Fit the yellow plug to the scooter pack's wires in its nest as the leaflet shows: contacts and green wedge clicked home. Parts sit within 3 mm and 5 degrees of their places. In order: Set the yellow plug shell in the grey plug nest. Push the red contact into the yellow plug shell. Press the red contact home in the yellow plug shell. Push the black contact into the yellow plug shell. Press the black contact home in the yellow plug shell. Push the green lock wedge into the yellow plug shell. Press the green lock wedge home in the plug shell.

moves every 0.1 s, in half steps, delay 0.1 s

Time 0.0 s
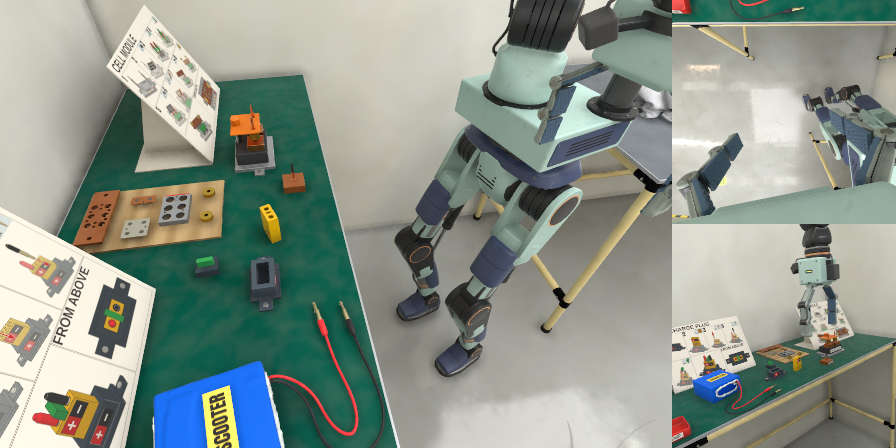C545 R578570336500600501458500591138e591471417

hold
B502498502
B509493509
B518487518
B526481526
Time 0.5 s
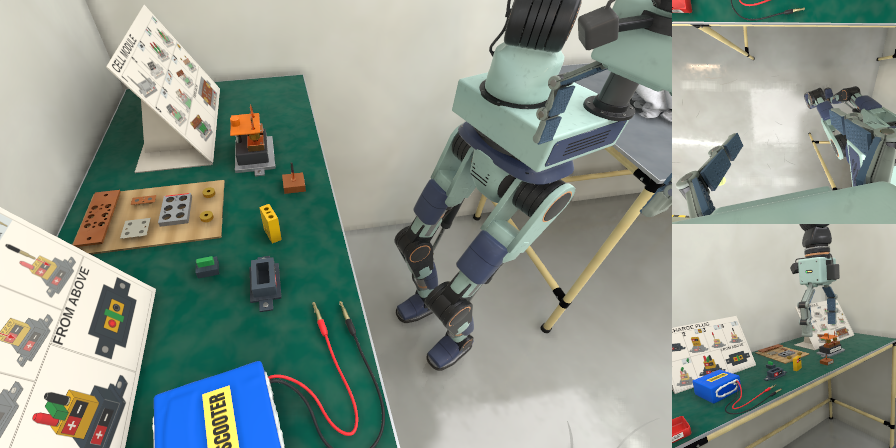C545 R577570336500600501457499590138e589471418

B532476533
B539472539
B543470543
B545468546
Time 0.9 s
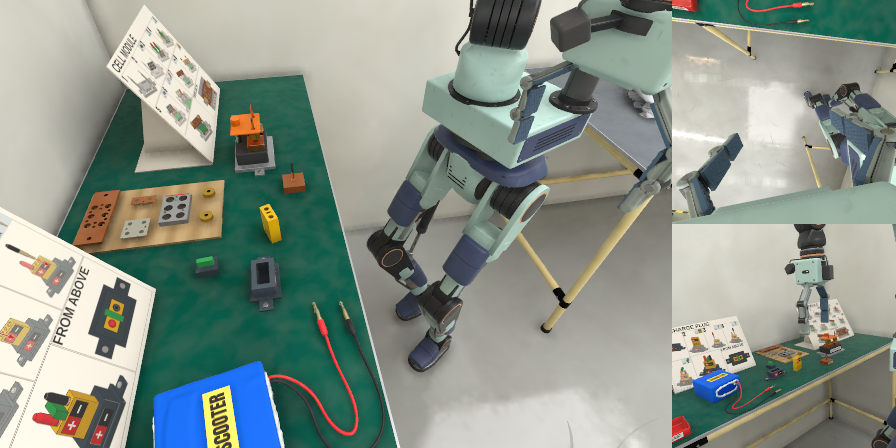C545 R569570337500600501447499585138e575471419

B545468546
B544469545
B541471541
B535475535
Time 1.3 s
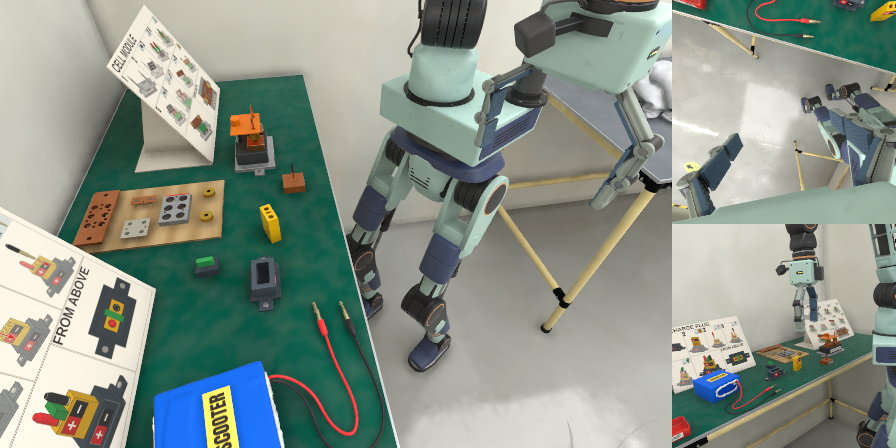C545 R560570337500600501436500577138e554471419

B529479530
B521484522
B512490513
hold
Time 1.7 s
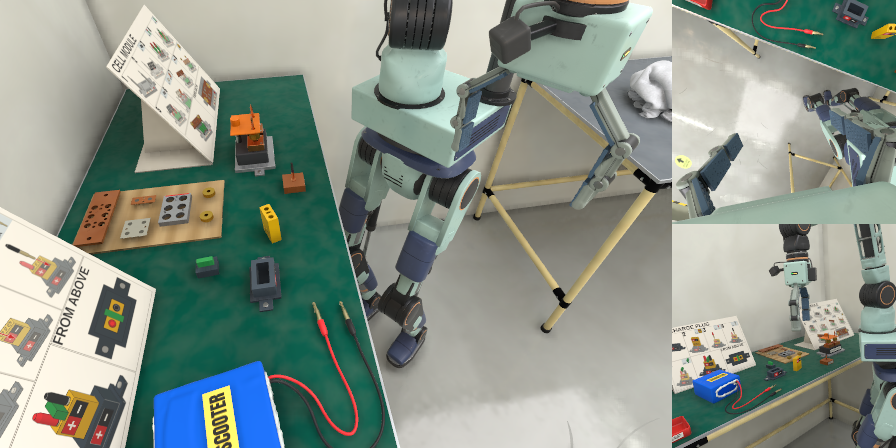C545 R554570336500600501430500571138e540471417

hold
hold
hold
hold
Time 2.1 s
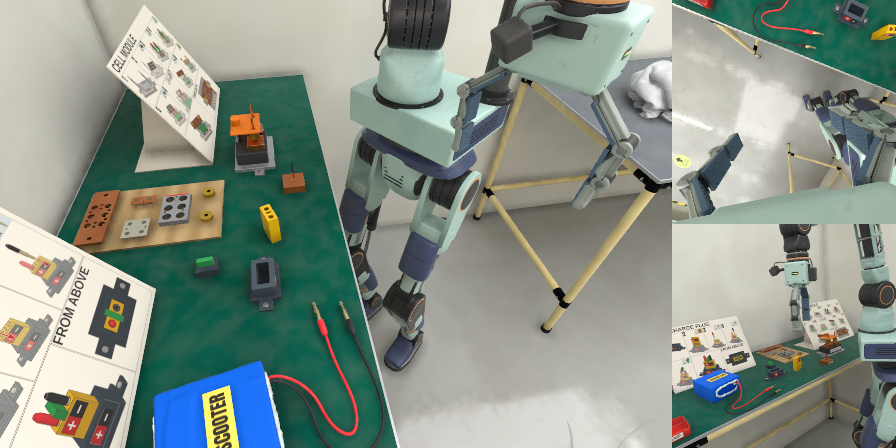C545 R555570336500600500430500571138e539471417

hold
R497502503500498500460
R478510511500492500460
R458520522500482500460
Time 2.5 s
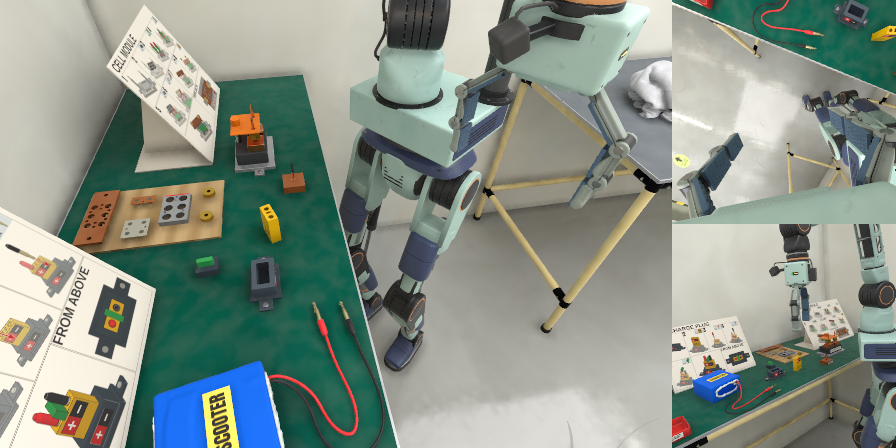C545 R554571336500600500429500570135e539471417

R434530533500472500460
R421536540500466500460
R414542546500464500460
R410542546500464502461
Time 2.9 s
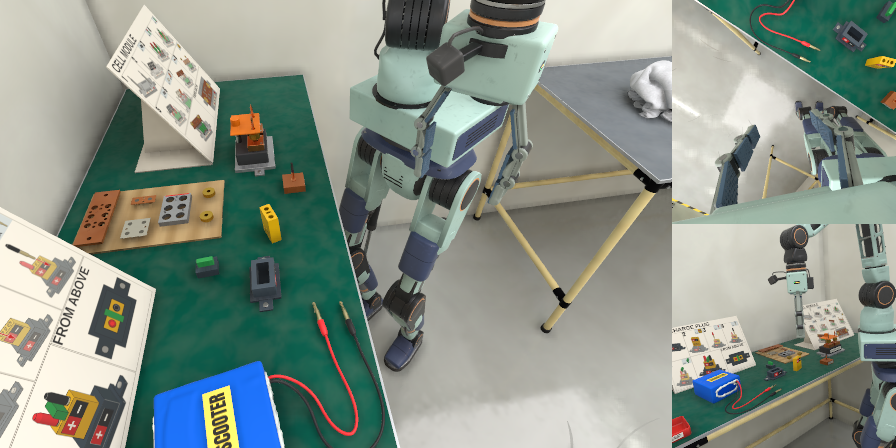C545 R539578344500600500415500553082e538470423

R412540546500464502500
R410542546500462502500
R410542546500462502500
R410542546500462502500
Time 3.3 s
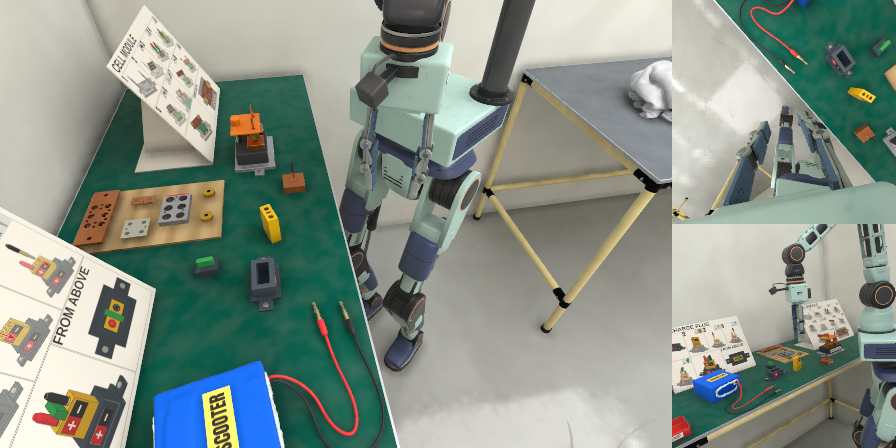C545 R517589356500600500403500523050e536469427

R411542544500462502500
R413542544500462502500
R414542546500462502500
R410542546500462502500
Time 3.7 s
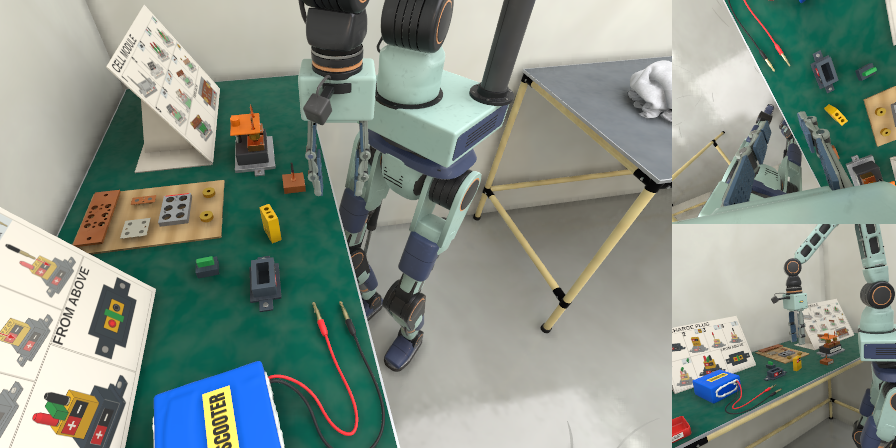C545 R500597365500600500400500498050e532470425

R410540546500462502500
R411540544500462502500
R415540543500464502500e445514483
R419540540500466502500
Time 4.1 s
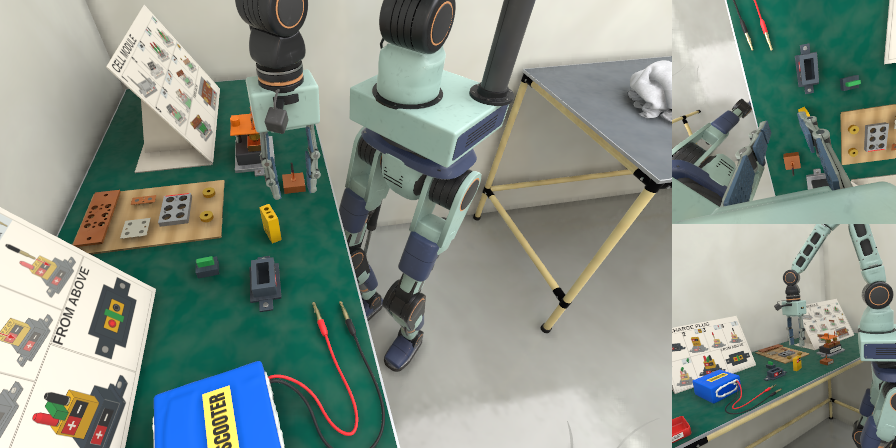C545 R479607377501600500406501467050e520472419

R434540533500472502500
R458540522500482502500
R478536511501490504500
R490526502
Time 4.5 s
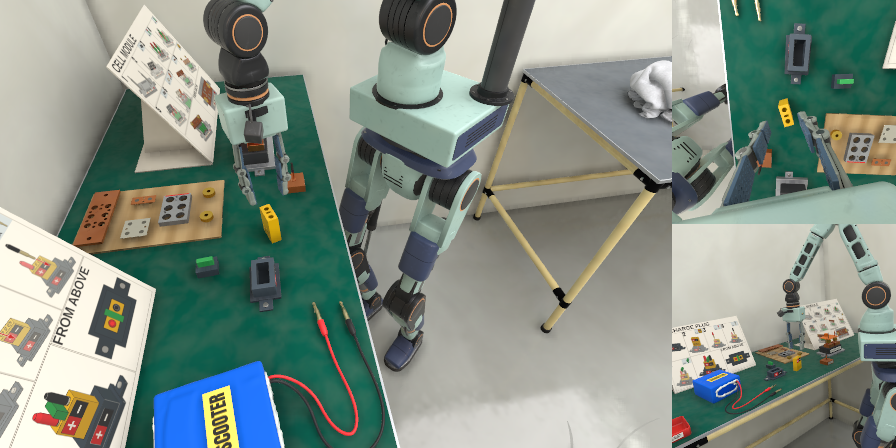C545 R468615383501600500412501453050e511475417

R498514500
hold
hold
hold
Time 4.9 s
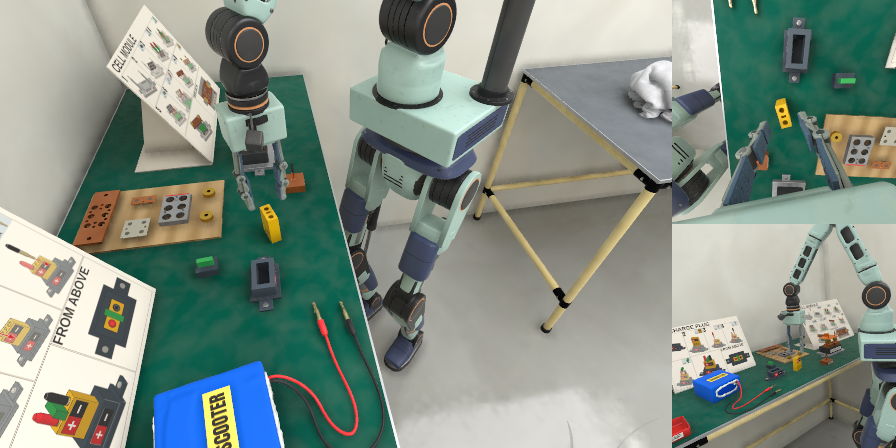C545 R468618383500600500412500453050e509477415

hold
R500514500500498500490
R502528500
R502536498
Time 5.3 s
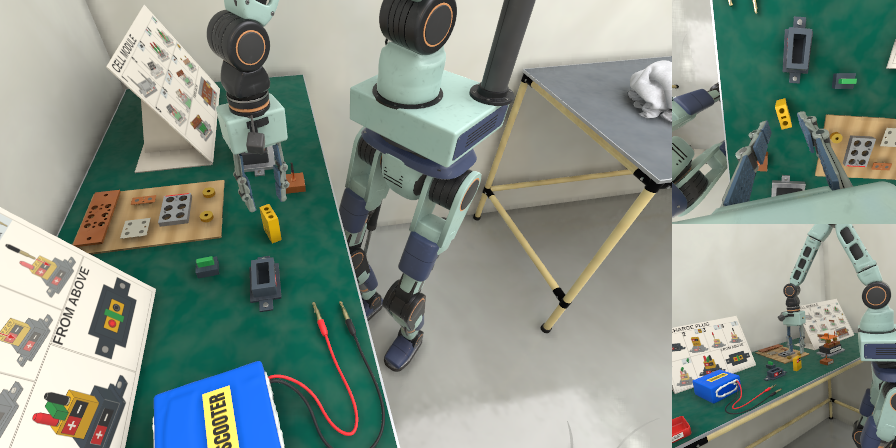C545 R468621383500600500412500452041e507478414

R500538498500500498500
R500536500
R500532500
R500522500
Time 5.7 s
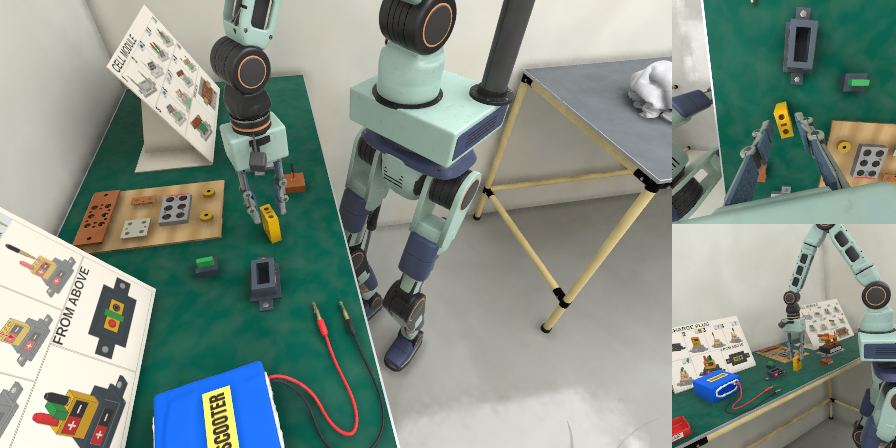C545 R468628383501600500412501452040e502481411

R500514500
R500506500
hold
hold
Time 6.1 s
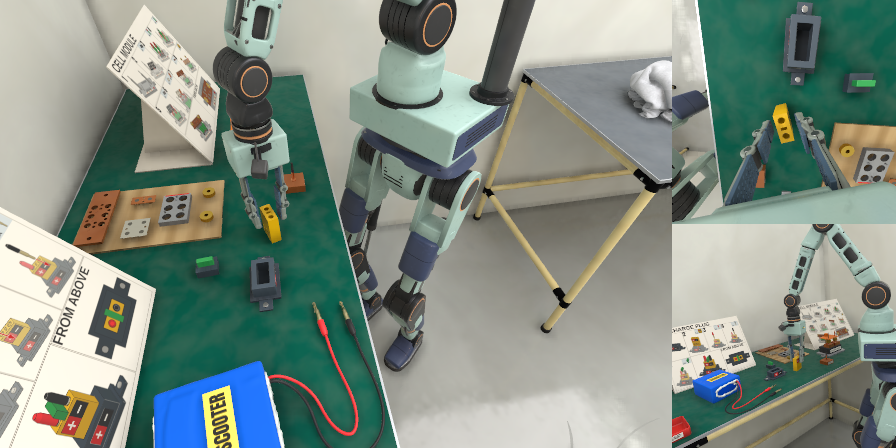C545 R468630383500600500412500452040e500483409

R500500500500500500469
hold
hold
hold
hold
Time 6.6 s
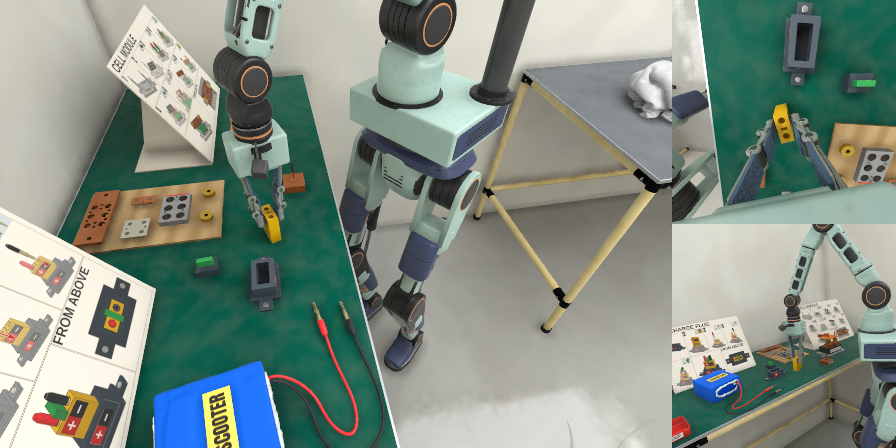C545 R468630383500600500412500452021e500483409

hold
hold
hold
R501480496500502502500
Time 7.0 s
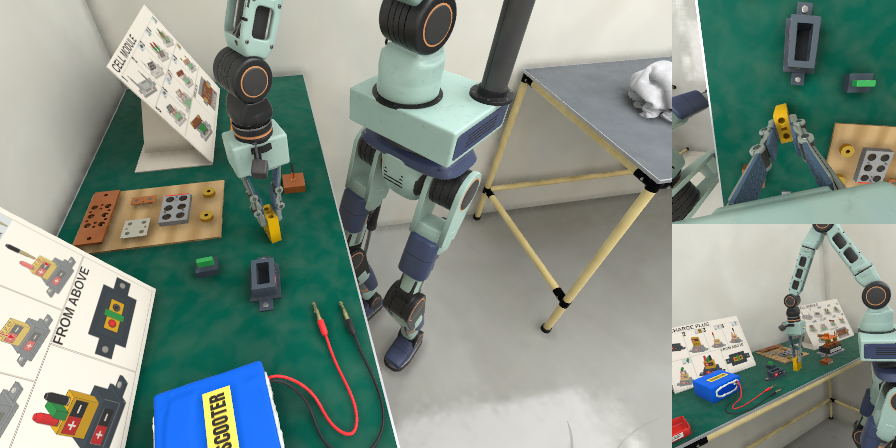C545 R468630383500600500412500452020e500483409

R501456487500504502500
R503440467500512500500
R502438442500520500500
R502448424500524500500
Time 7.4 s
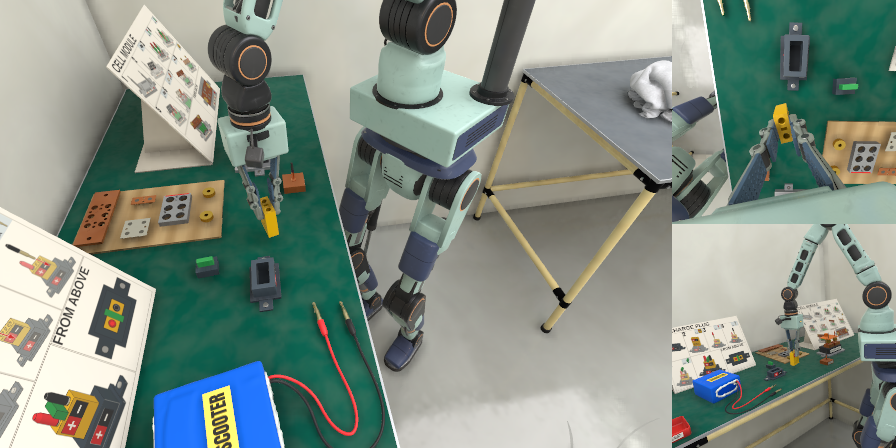C545 R468621378499600500409499458020e506479411

R503460413500526498500
R503480413498526498500
R502496416498522500500
R501514438498516500500
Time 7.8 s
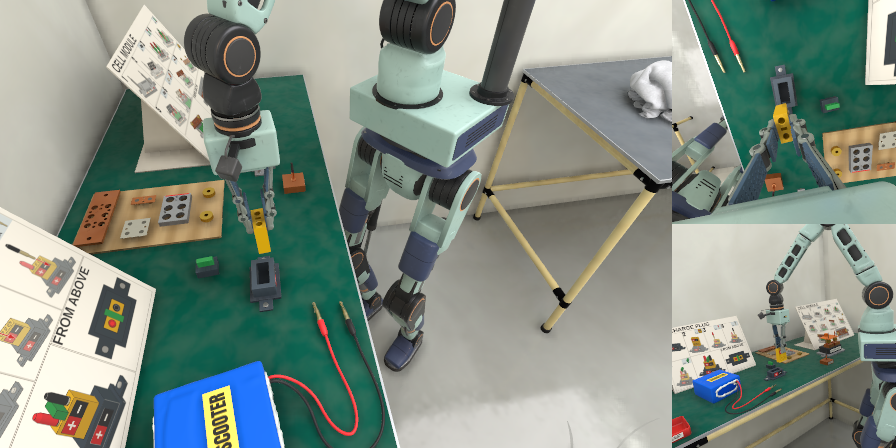C545 R468614359500600500403500476020e510480406

R500526461498510500500
R500528484
R501522496
R500510500
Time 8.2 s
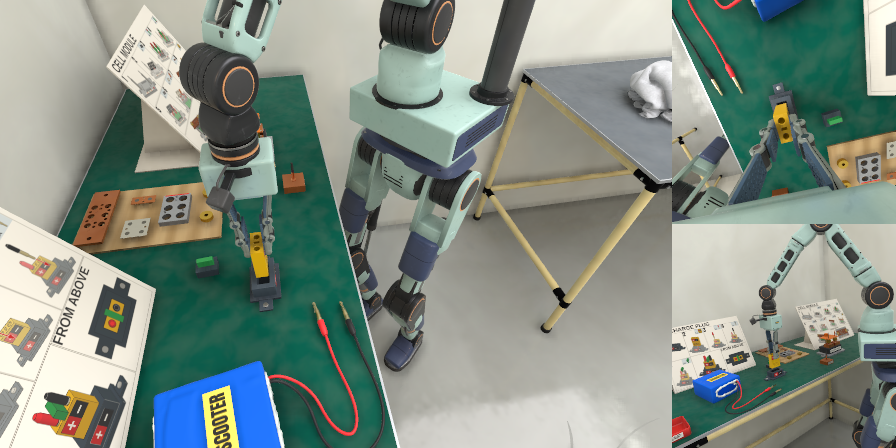C545 R468619351500600500402499482020e507485398

hold
hold
R500500500
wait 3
R500502500500502500500
R498504500
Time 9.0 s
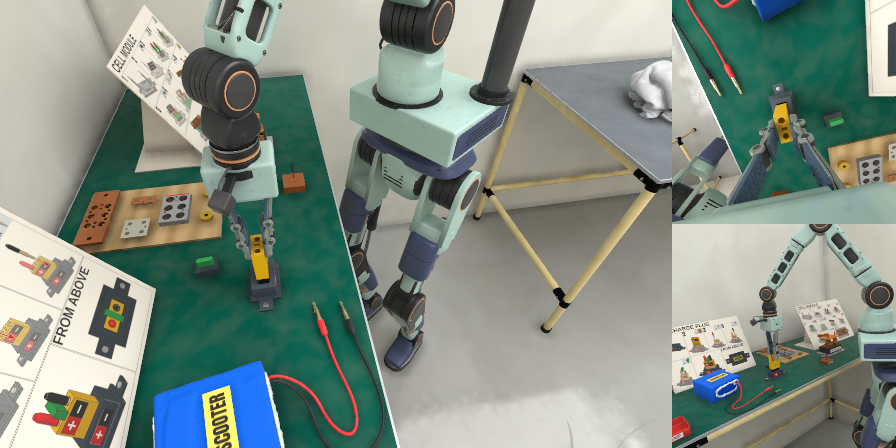C545 R468619351499600500402499482020e507485398

R498506500502502498500
R498508500
R498508498
R500508500
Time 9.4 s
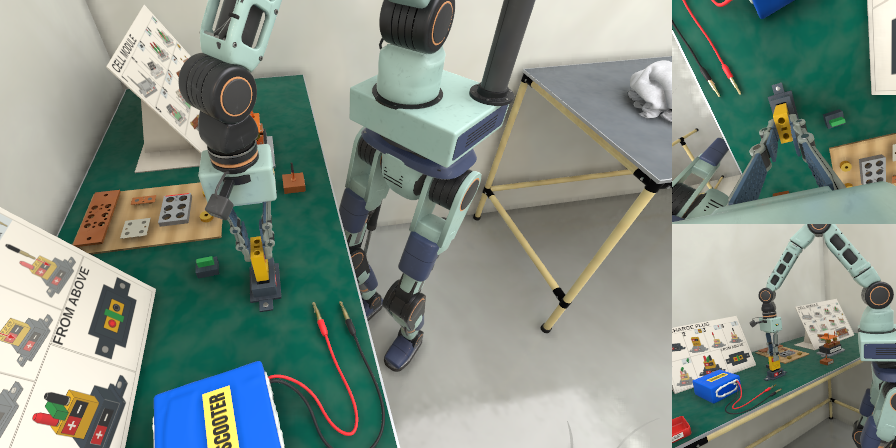C545 R468621352501600500401501483020e506486397

R500508500
R500510500
R500510500
R500510500
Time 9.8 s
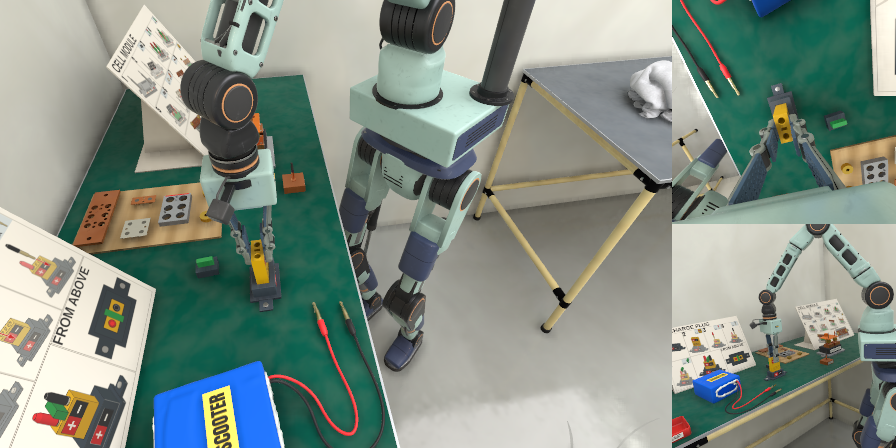C545 R468623351501600500401501483020e505487396

R500510502
R500510500
R500508500
R500508500
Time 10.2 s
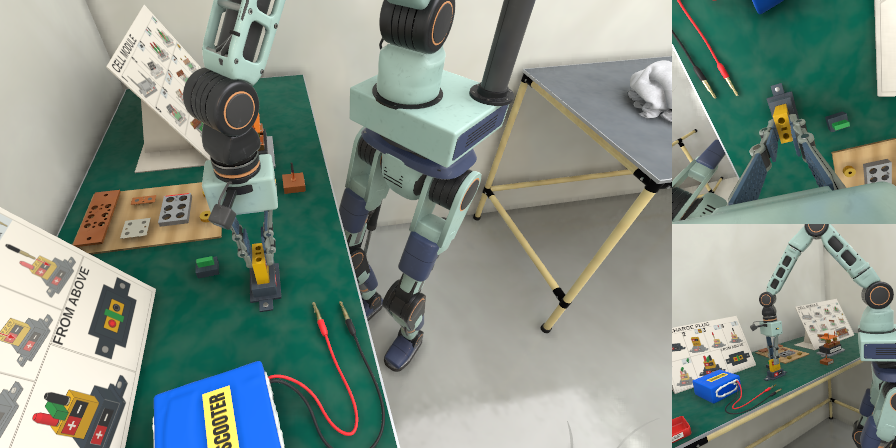C545 R468626351501600500401501483020e504488395

R500510500
R500510500
R500510500
R500510500
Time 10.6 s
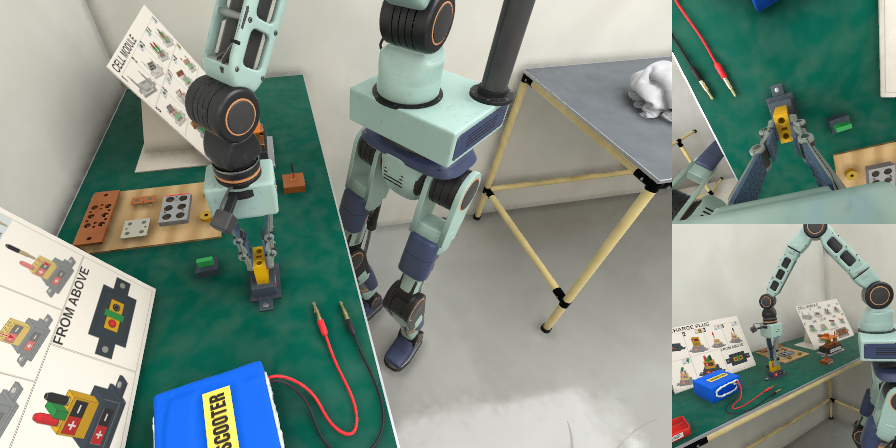C545 R468627351501600500401501483020e503489394

R500510500
R500510500
R500506500
R500506500
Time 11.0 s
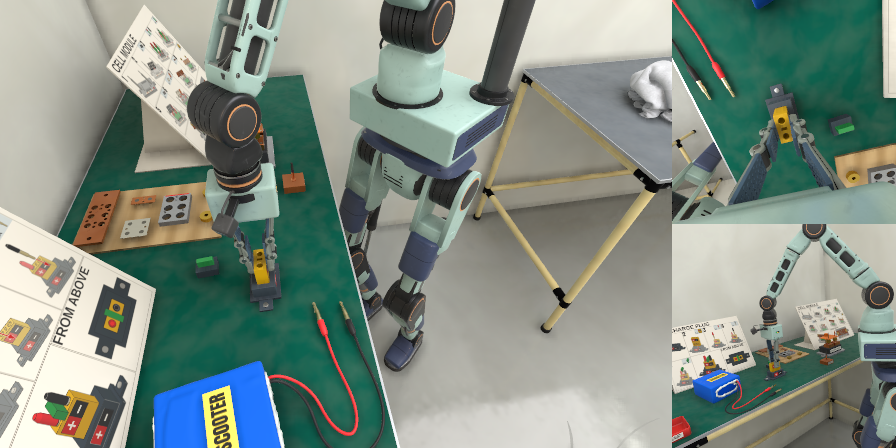C545 R468629351500600500401500483020e502490393

hold
R500500500
hold
hold
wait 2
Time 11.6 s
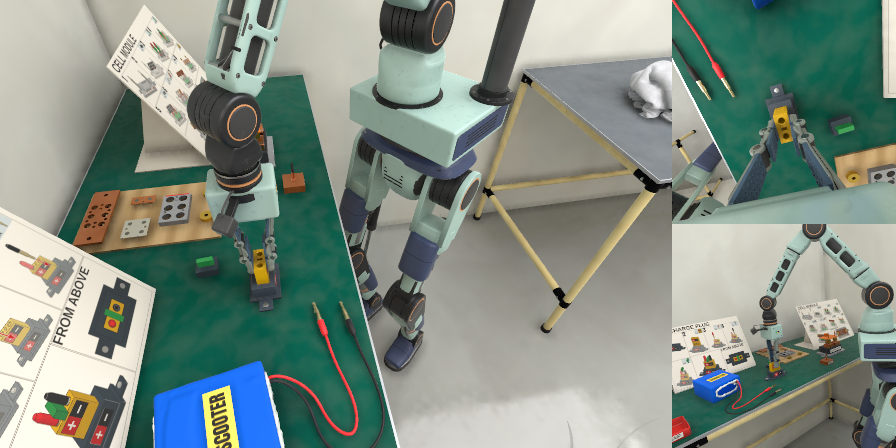C545 R468629351500600500401500483020e503490393

hold
R500500500500500500516
hold
hold
hold
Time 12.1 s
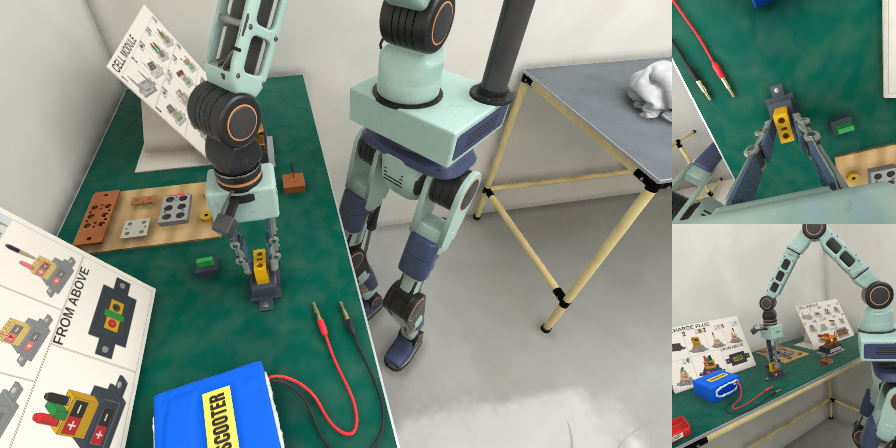C545 R468629351500600500401500483036e503490393

hold
hold
R502476500
R507452494504500501490
R525446474515496503500
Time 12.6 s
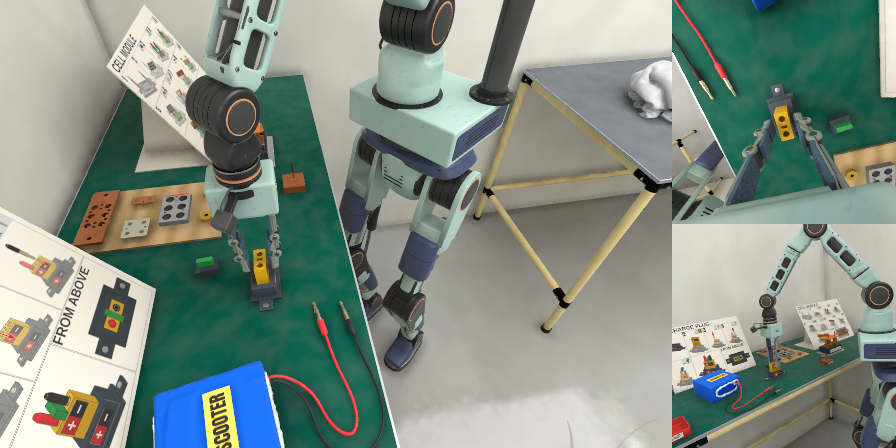C545 R468626351500600500401500483036e503489394

R544454449526494507500
R557468434535492511500
R561480433537492510500
R561492433537492510500
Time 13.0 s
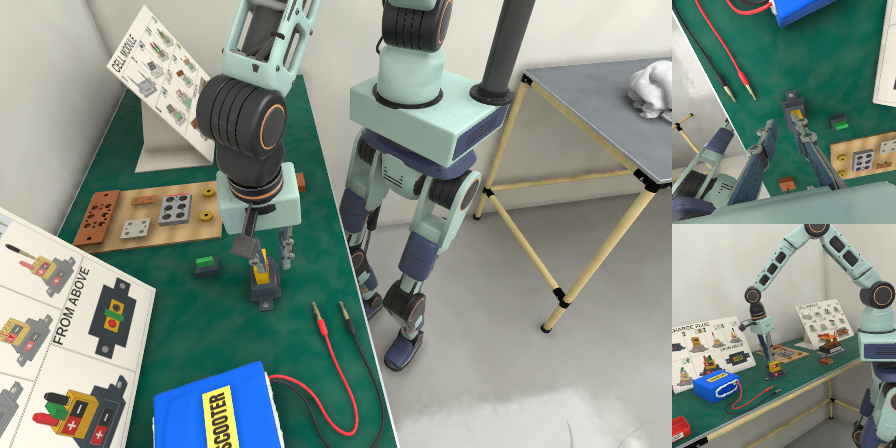C545 R478616340495598521402499479026e513489386

R560502436537492510500
R560518438537492510500
R556532439535492511500
R549544444535492511500
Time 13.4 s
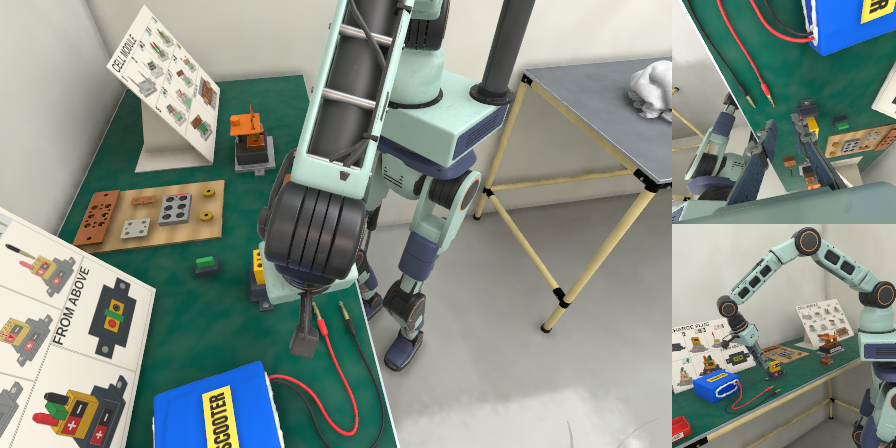C545 R490618326486587546404499473026e522506367

R545552451533492509500
R536558468528494508500
R523554485522496507500
R511540502
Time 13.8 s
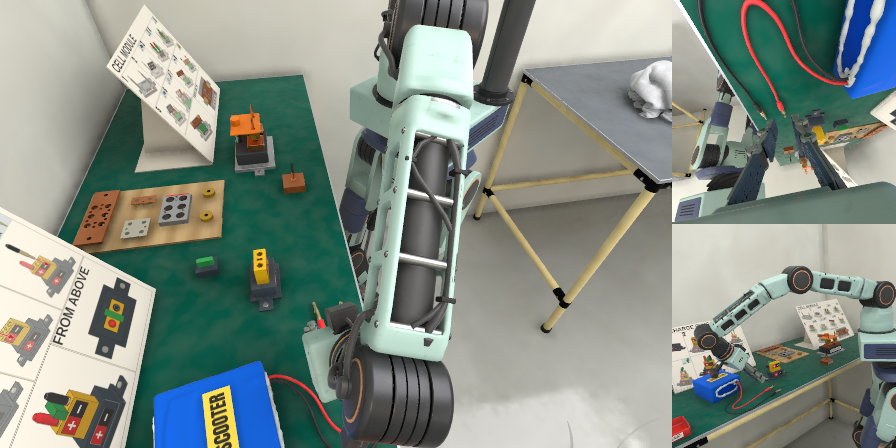C545 R498628317478573564405500468026e528536351

R502528510504498501500
R498512509
R500506502
hold
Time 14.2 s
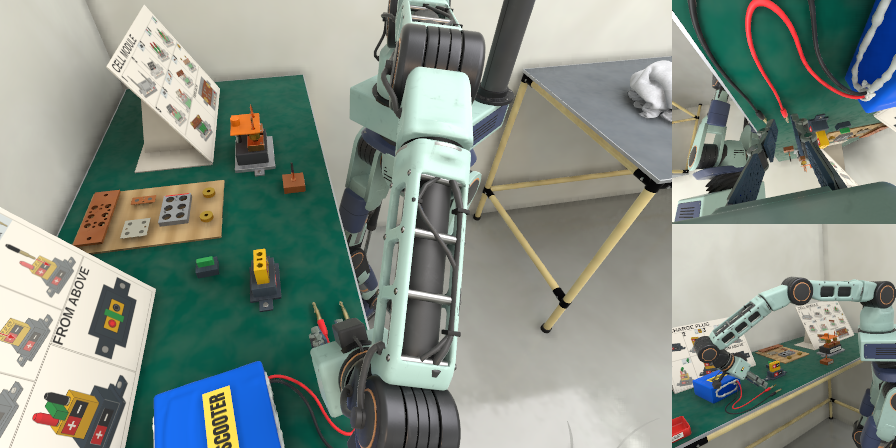C545 R499633318477570567406500467026e529546349

hold
hold
R494512511500498500493
R489526523
R487530525
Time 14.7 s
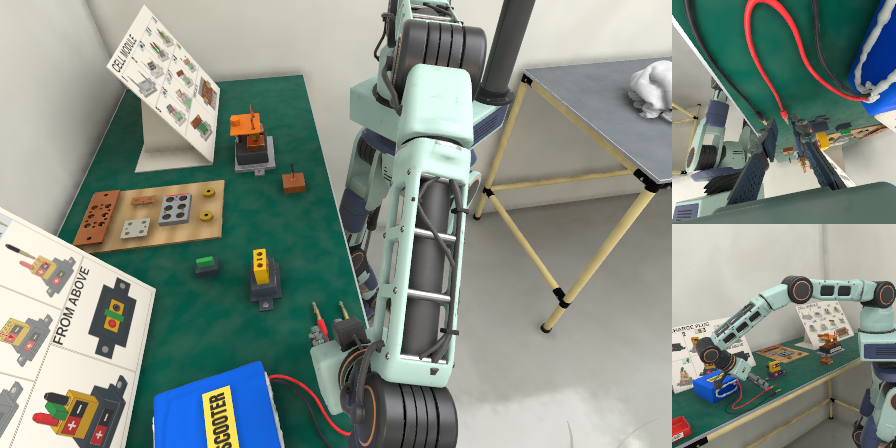C545 R498636320476571567406500466019e529544350

R489526523500498500500
R492520518
R495514513
R497508507
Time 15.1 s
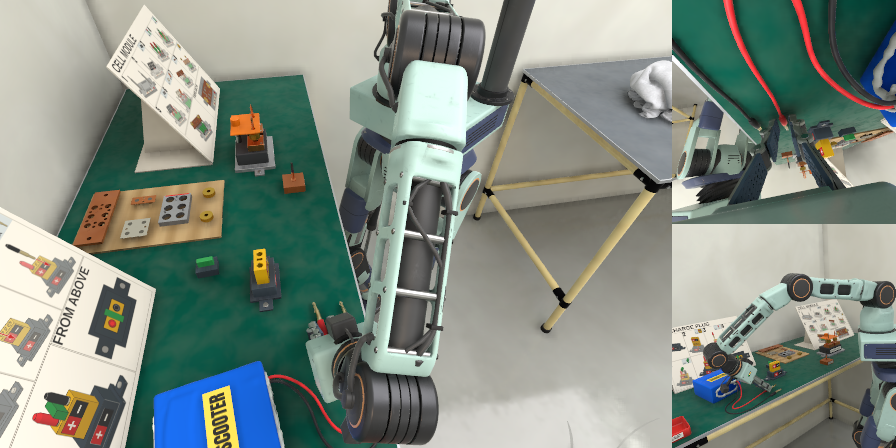C545 R496640324475570567406500465019e528543350

hold
hold
R500502502500500500491
R500502502500500500491
R498502500500500500482
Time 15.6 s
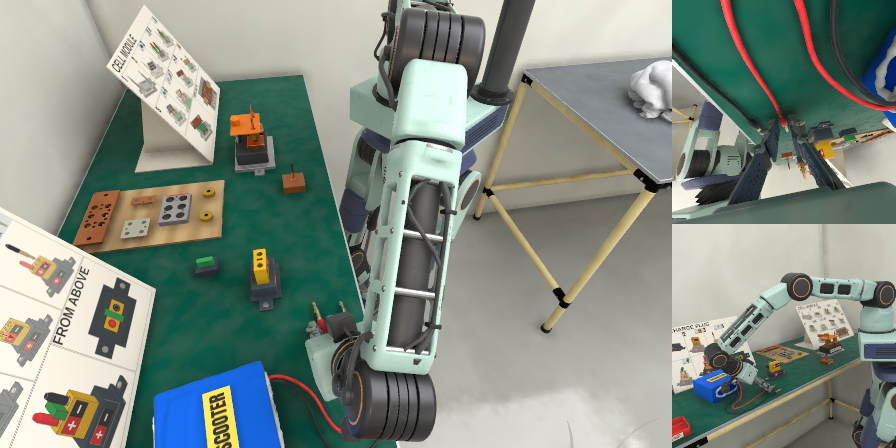C545 R496640325476571566406500465018e528542350

R498502500
hold
hold
hold
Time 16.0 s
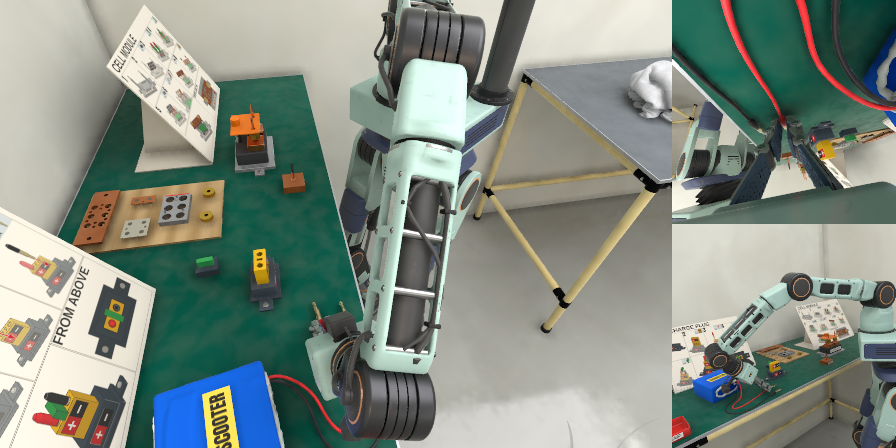C545 R496641325476571566406500465010e528542350

hold
R496480501491500498500
R491458506482500494500
R484442512469500488500
R481440516460500484500
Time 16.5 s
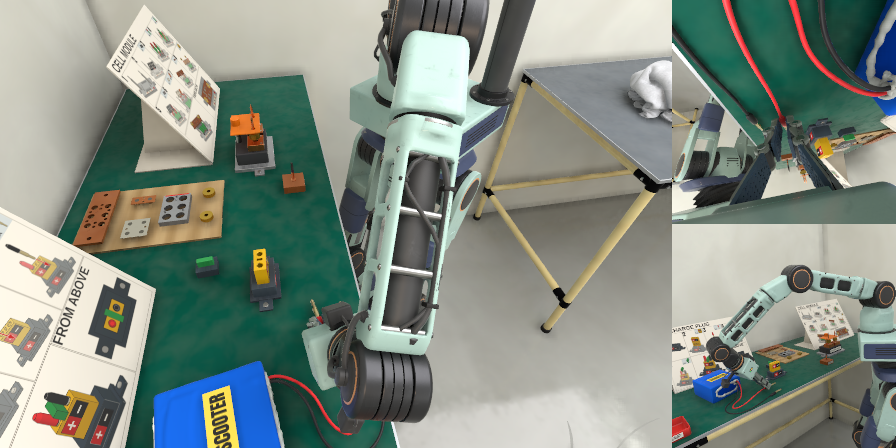C545 R495635326478577559406500465010e526525355

R478436521453502480500
R477434524450502478500
R475434524448502479500
R474438522451502480500
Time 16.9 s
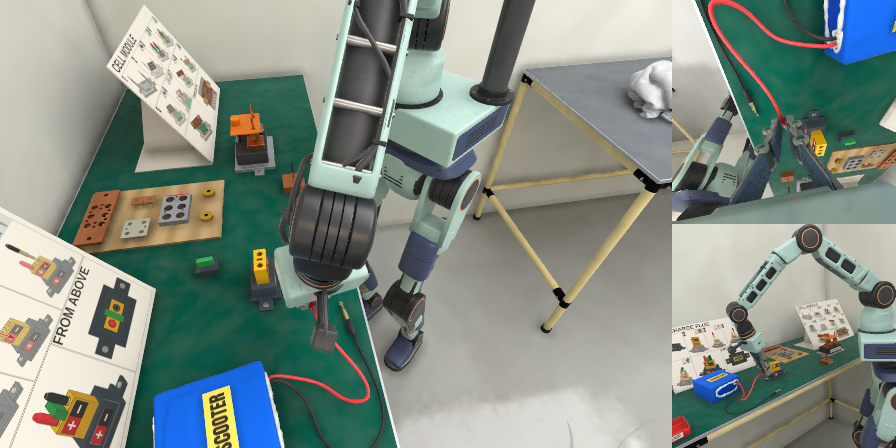C545 R490623330488594531406499466010e520500372

R473444524451502480500
R469450527450500478500
R464460532450500478500e468456605
R459470538450500478500e471470592
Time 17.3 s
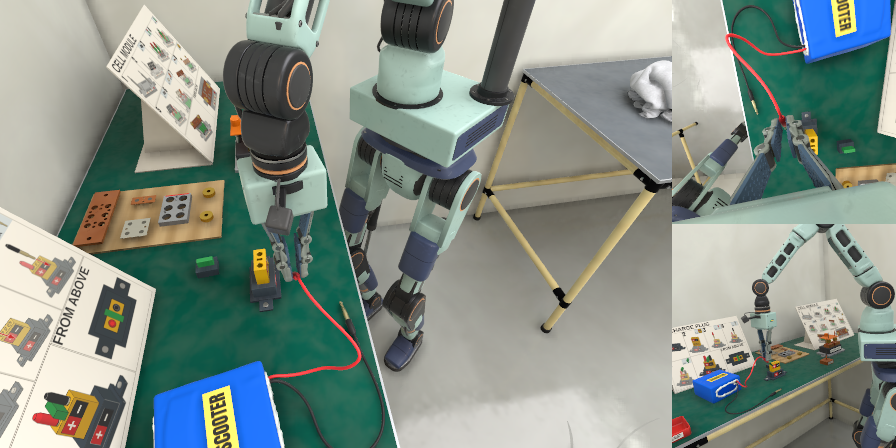C545 R485610335502600493406500467010e513482399

R456484540453500480500e459486576
R450494544453502482500e445500567
R452498541457500483500e435512559
R457500538460500484500e425522561
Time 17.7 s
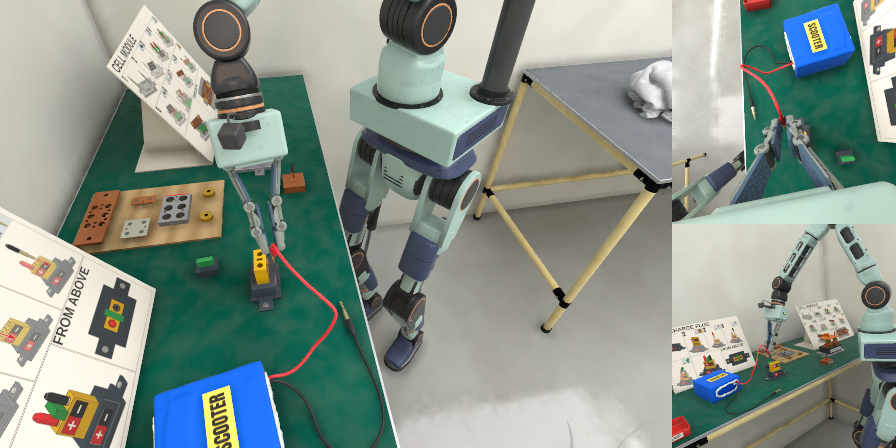C545 R475606344515589457405501468010e505478417

R464506531464500487500e425530558
R471514525471500490500
R483520514482500494500
R493522506
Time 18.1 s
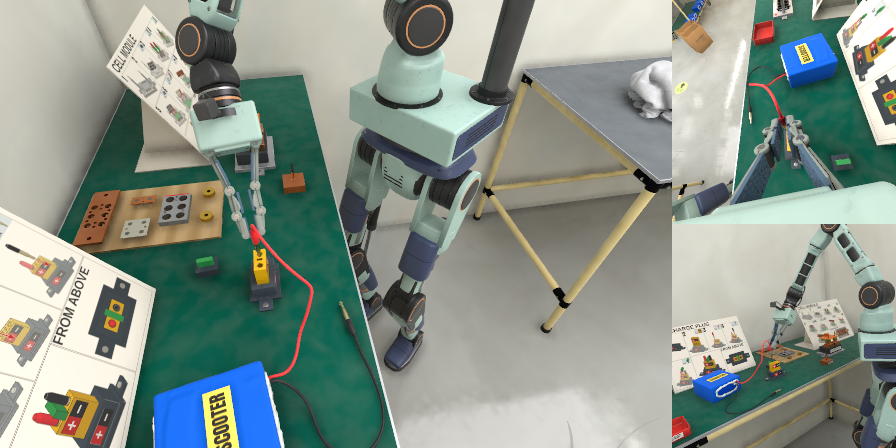C545 R467607352523573435405501468010e490484429

R500516502
hold
R500502500
hold
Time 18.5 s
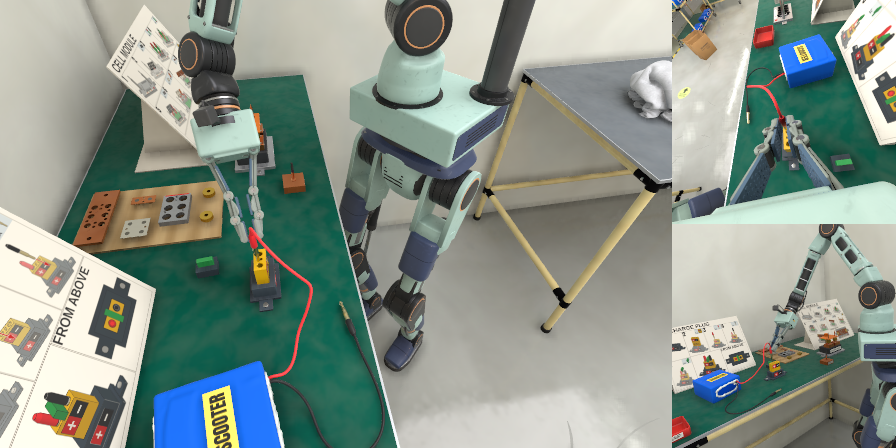C545 R467610352523571433405501468010e486487430

hold
hold
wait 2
R502504502498500498500
R503506503
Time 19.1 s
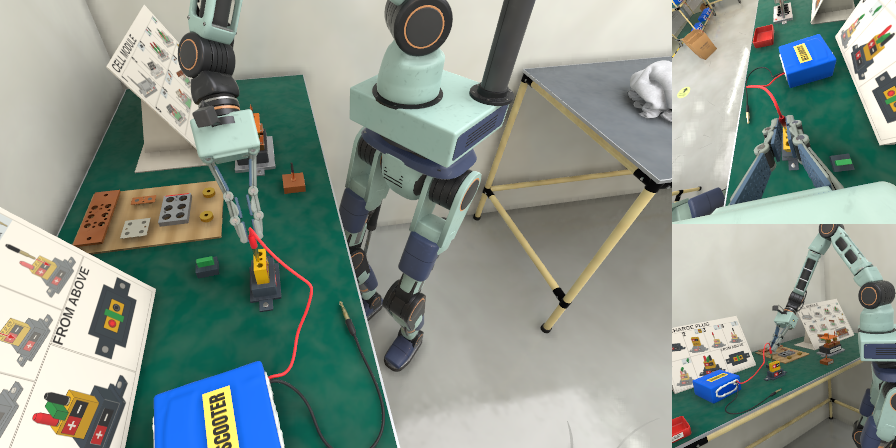C545 R467611352524570433405501468010e485487430

R502508502
R500508500
R500508500
R500508500
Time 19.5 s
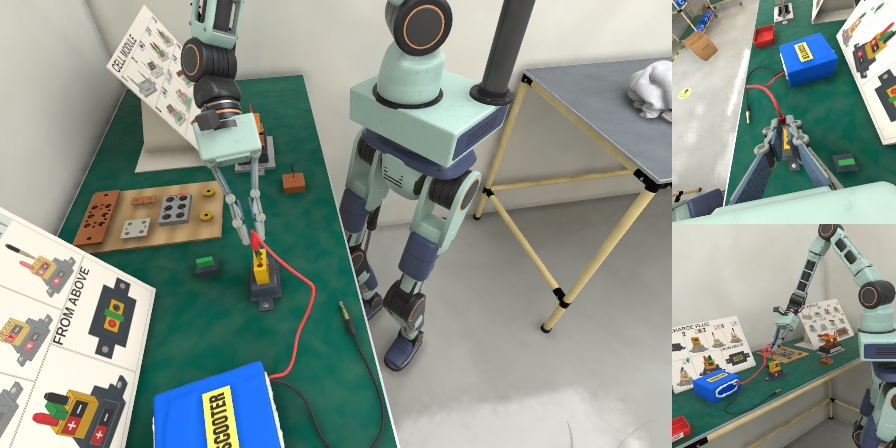C545 R467612352524570432405501468010e484488430

R500508500
R500508500
R498508500
R500508500
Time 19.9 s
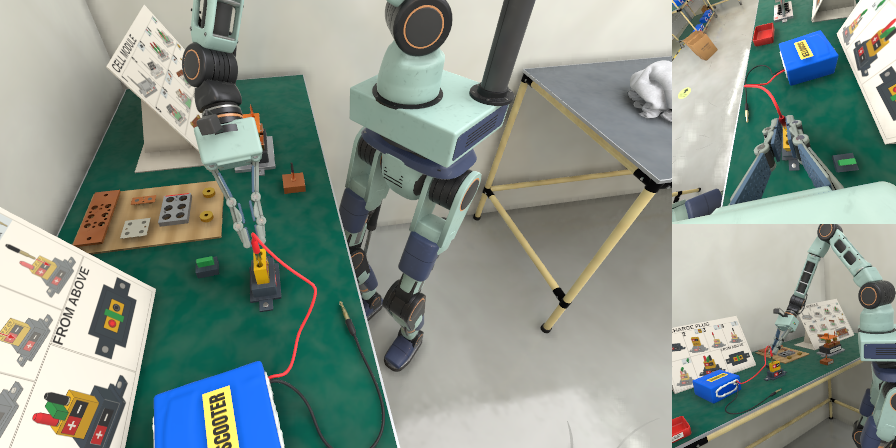C545 R467614352524570432405501468010e482489430

hold
hold
hold
R500502500
R500506500
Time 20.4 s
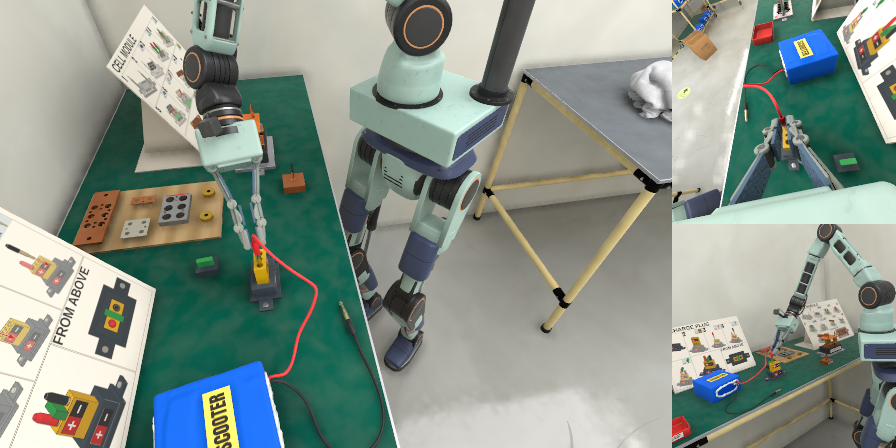C545 R467615352524570432405501468010e482490430

R500508500
R500510500
R500510500
R498510500
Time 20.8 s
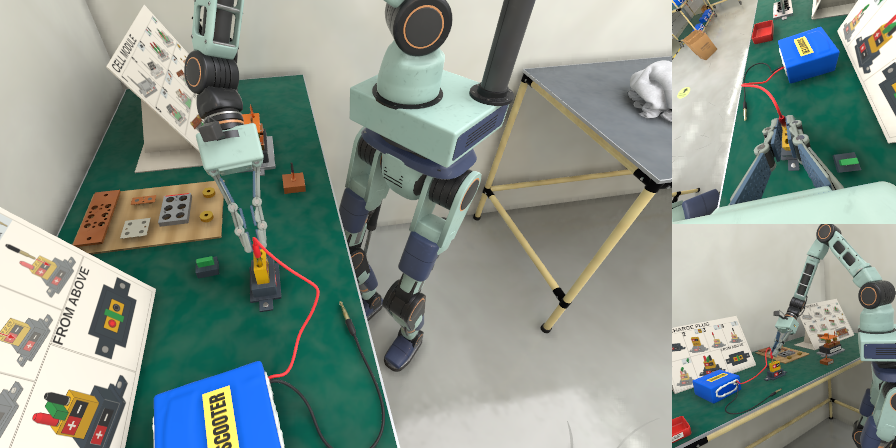C545 R467617352524570432405501468010e480491430

R498510500
R500510502
R500510500
R500510500
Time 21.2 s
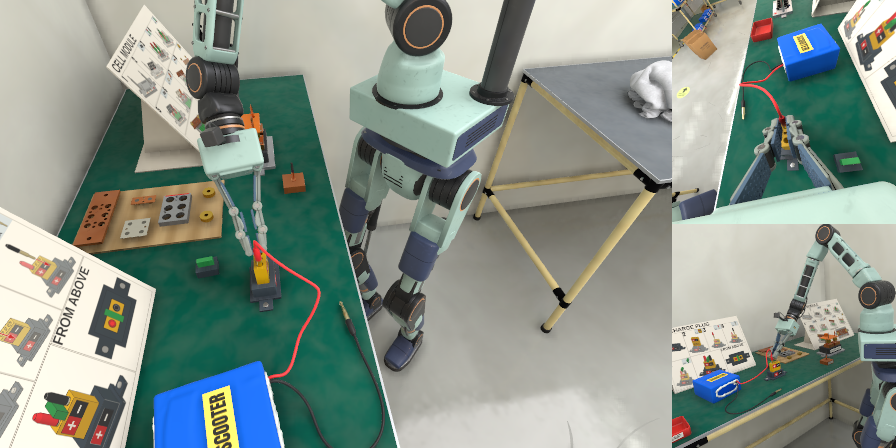C545 R467620352524570432405501468010e478493431

R500510500
R500510502
R500510500
R500510500
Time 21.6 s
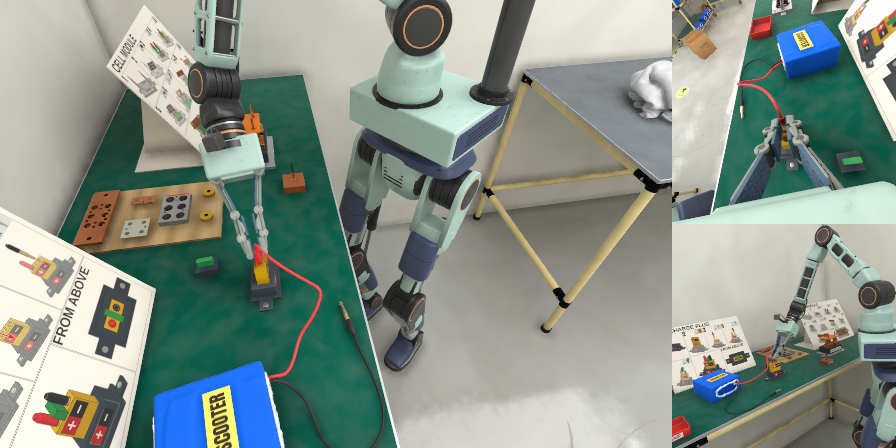C545 R467622352524570432405501468010e477494431

R500510500
R500512502
R500516502
R500520500
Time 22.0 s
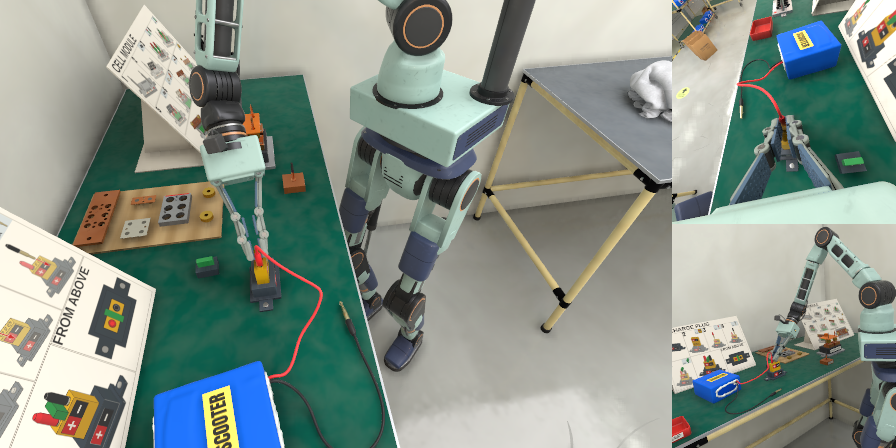C545 R467622352524569431405501468010e475496431

R498522502
hold
R498514502
R498510502
